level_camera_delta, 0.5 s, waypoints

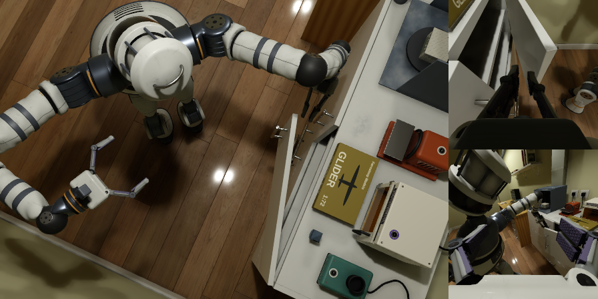R -224 977 138, 76 7 64, 63 17 -76, 120. L 295 1341 343, -33 57 -75, -91 0 41, 16. Camera 2098, 0 99 16, 100 0 0

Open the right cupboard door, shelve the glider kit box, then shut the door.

R500500500 L480500444
